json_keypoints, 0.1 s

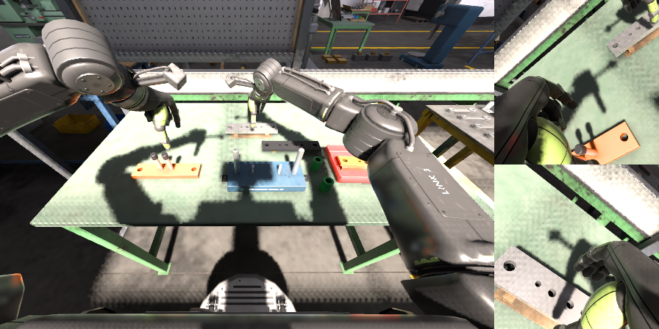R 679 -17 71, -2 8 -100, 100 7 -2, 74, tips 15 2 124, 21 91 125, 4 92 126, -12 92 122, -27 92 108. L 449 195 173, 0 0 -100, -100 -1 0, 49, tips 15 -3 124, 15 -91 125, 6 -44 74, -10 -40 66, -21 -39 60. Base. Head 0 48. Camera 102 2 437, 67 0 -74, 0 -100 0
{"right": {"points": [681.5, -26.3, 190.6, 632.0, -20.0, 71.7, 725.9, -13.3, 70.2], "thumb": [15.3, 2.3, 124.4], "index": [20.8, 90.9, 125.4], "middle": [3.8, 91.8, 125.7], "ring": [-12.4, 91.9, 121.5], "little": [-27.0, 91.8, 108.2]}, "left": {"points": [448.4, 195.1, 293.2, 414.1, 194.6, 173.1, 483.0, 195.5, 173.2], "thumb": [14.8, -3.2, 124.2], "index": [15.0, -90.5, 125.3], "middle": [6.1, -43.7, 74.2], "ring": [-10.0, -40.0, 66.2], "little": [-21.1, -39.1, 59.6]}, "base": [0.0, 0.0, 0.000], "head": [0.002, 0.836]}

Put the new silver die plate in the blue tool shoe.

{"right": {"points": [680.9, -24.2, 175.4, 638.2, -18.0, 56.1, 720.2, -11.4, 55.4], "thumb": [15.4, 7.3, 124.4], "index": [20.8, 87.9, 125.3], "middle": [3.8, 90.8, 124.7], "ring": [-12.4, 90.3, 121.5], "little": [-28.0, 91.5, 108.0]}, "left": {"points": [448.5, 194.7, 293.2, 414.2, 194.5, 173.2, 483.0, 195.3, 173.2], "thumb": [14.7, -3.2, 124.1], "index": [15.1, -90.3, 125.3], "middle": [6.1, -43.9, 73.6], "ring": [-10.0, -39.9, 66.2], "little": [-20.8, -39.2, 59.6]}, "base": [-0.1, 0.2, 0.000], "head": [0.001, 0.834]}
